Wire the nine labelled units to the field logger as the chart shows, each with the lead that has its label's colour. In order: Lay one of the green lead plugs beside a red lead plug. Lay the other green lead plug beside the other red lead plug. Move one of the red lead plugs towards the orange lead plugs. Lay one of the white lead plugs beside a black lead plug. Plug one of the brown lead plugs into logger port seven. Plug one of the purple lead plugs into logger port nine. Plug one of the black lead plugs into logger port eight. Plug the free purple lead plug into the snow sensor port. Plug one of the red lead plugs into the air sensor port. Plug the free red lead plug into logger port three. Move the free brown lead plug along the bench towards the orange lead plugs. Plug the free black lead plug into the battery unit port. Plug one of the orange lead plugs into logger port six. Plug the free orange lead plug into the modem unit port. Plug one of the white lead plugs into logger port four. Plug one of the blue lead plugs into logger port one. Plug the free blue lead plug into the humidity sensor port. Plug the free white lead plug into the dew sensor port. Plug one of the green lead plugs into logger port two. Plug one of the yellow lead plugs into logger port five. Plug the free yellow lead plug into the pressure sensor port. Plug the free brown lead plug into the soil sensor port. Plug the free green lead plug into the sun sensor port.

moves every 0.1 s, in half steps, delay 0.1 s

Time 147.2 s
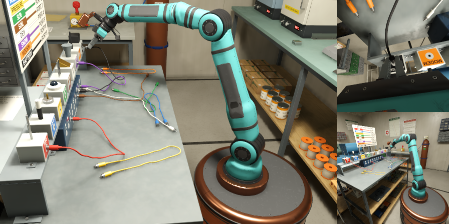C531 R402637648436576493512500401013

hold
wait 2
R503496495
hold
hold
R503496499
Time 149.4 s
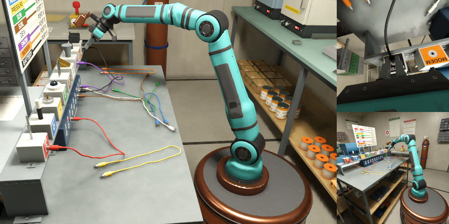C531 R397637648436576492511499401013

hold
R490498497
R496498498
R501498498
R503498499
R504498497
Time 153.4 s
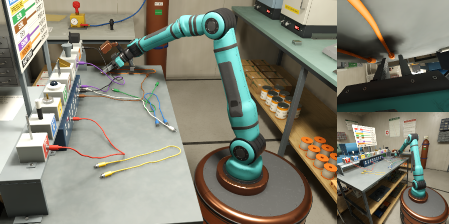C531 R416676658420558489514500401031

hold
hold
hold
R503494499
R505484498
R512466499
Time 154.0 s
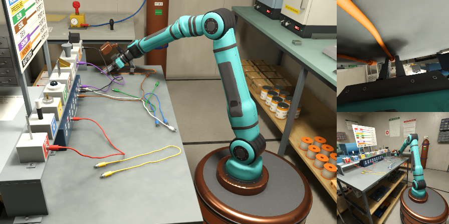C531 R416677658420558489514500401013

R529440502
R547416505
R573396508501500498500
R593384509
R608376510501500494500
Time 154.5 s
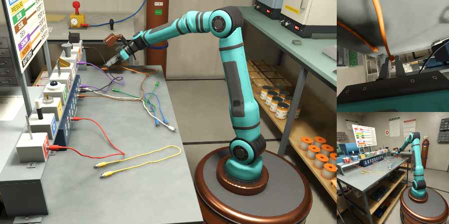C531 R423665659420558489514500401013

R613372509501500494500
R615366505500500491500
R614364500501500489500
R612360494502500488500
R608360490503500486500
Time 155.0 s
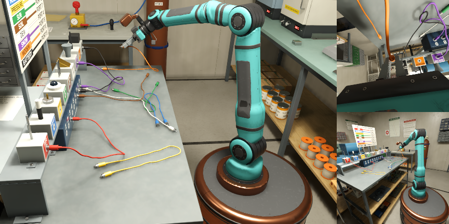C531 R448635661423563489514500401013

R603356481503500486500
R600358470501500485500
R598358453501500485500
R596364436502500483500
R590378412501500485500
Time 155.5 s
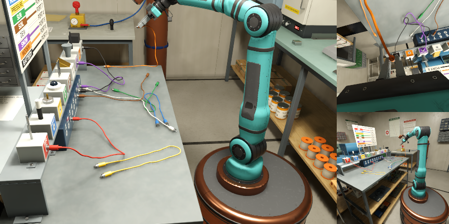C531 R470606656430571491513500401013

R584394391502500488500
R570418365500500491500
R560442346501500494500
R542472334500500496500
R529494327
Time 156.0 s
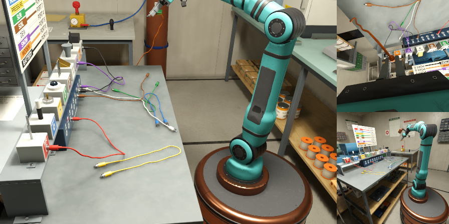C531 R485588634436576492513500401013

R509520328499498502500
R492540332498498504500
R472562342498498508500
R456576354497500510500
R440592366496500512500
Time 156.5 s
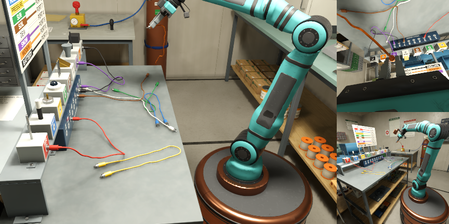C531 R485594595435575492513501401013

R428600377496500512500
R417606389496498512500
R407610398496498512500
R399610409495500513500
R391610416492500514500
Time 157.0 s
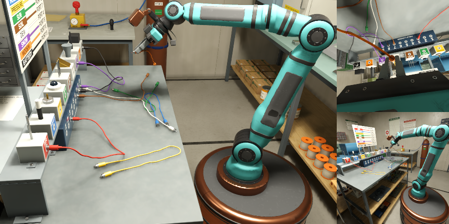C531 R469616570429570490513499401013

R380606428491502513500
R372602438486502513500
R371608453484502509500
R373618466482502508500
R378626478483502507500
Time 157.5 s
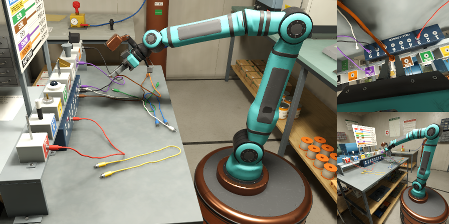C531 R444638556424563485512492401013

R382626482486502506500
R389610486488502505500
R399588489492502502500
R421556491
R442532494
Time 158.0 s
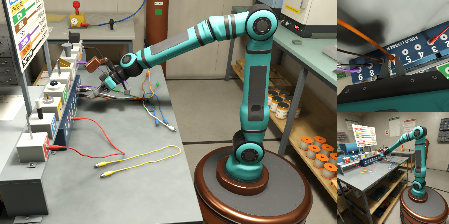C531 R420662552422559481512483402013

R469510495499500502500
hold
R498498499
hold
hold
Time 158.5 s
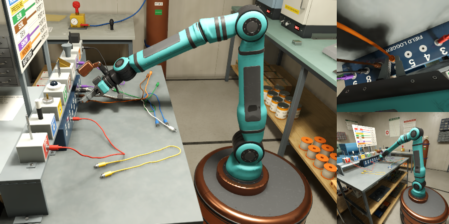C531 R414665551421559480512483402013

hold
hold
hold
hold
hold
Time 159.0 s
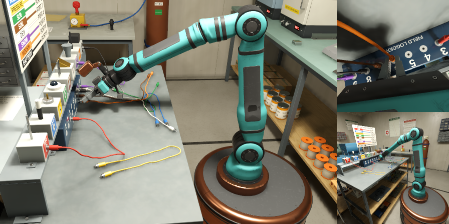C531 R414665551421559480512483402013

hold
hold
hold
hold
hold
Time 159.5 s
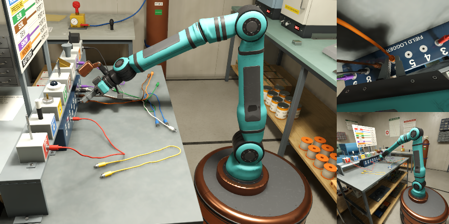C531 R414665551421559480512483402013

hold
hold
R501496498500500504500
R498496499
R494498499500500504500
R488498498
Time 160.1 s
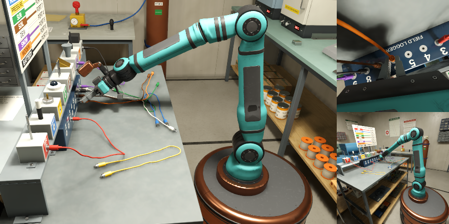C531 R414665551421557480512483402013

R486498497
R483496498
R483496498
R481496497
R477496497
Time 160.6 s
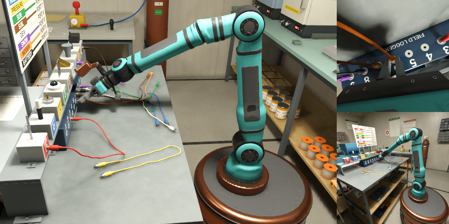C531 R411665551420557480512483402013

R475498496
R477498497
hold
hold
hold
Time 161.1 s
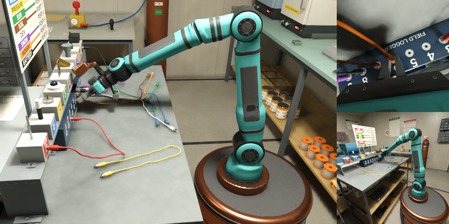C531 R409665551421558480512483402013

hold
R490496497
R496496498
R501496498
R503496499
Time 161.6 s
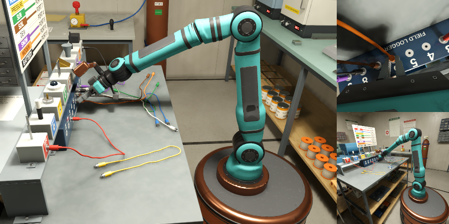C531 R409665551421558480512483402013

R504496497
hold
hold
R503496499
hold
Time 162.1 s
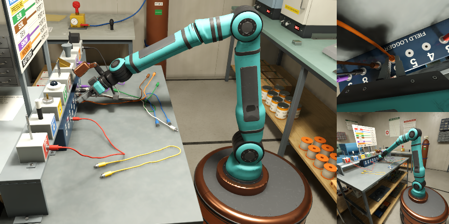C531 R409665551420557480512483402013

hold
hold
hold
hold
hold
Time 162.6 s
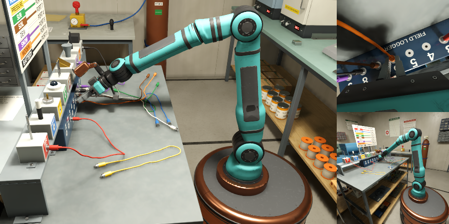C531 R409665551420557480512483402013

hold
hold
hold
hold
hold
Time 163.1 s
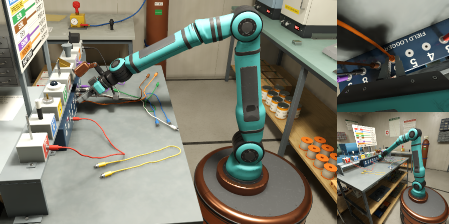C531 R409665551420557480512483402013

hold
hold
hold
hold
hold
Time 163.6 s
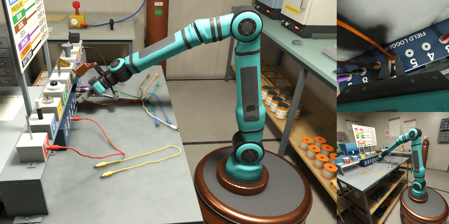C531 R409665551420557480512483402013

hold
hold
hold
hold
hold
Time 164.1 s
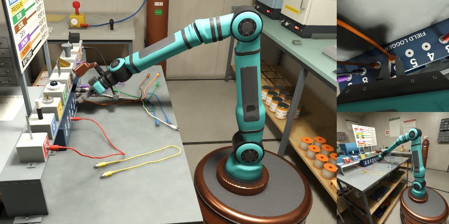C531 R409665551420557480512483402013

hold
hold
hold
hold
hold
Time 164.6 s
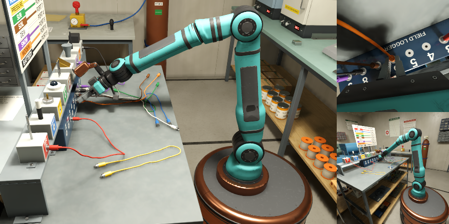C531 R409665551420557480512483402013

hold
hold
hold
hold
hold
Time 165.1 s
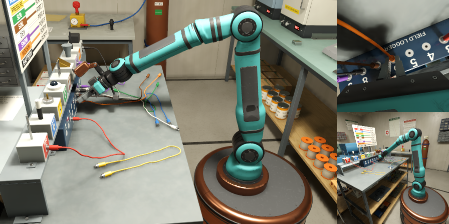C531 R409665551420557480512483402013

hold
hold
hold
hold
hold
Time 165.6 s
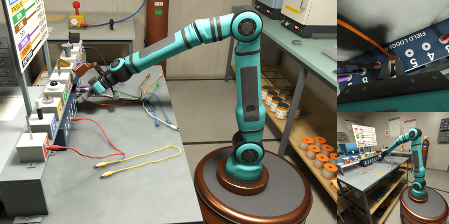C531 R409665551420557480512483402013

hold
hold
hold
hold
hold
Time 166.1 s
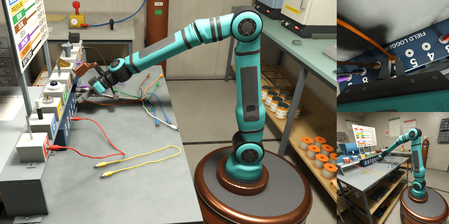C531 R409665551420557480512483402013

hold
hold
hold
hold
hold
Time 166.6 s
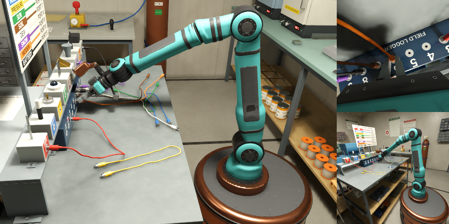C531 R409665551420557480512483402013

hold
hold
hold
hold
hold
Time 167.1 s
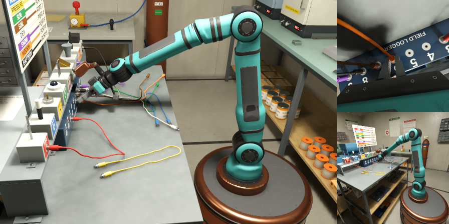C531 R409665551420557480512483402013

hold
hold
hold
hold
hold
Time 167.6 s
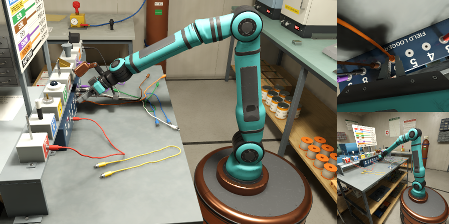C531 R409665551420557480512483402013

hold
hold
hold
hold
R505496498
R505496498499500502518
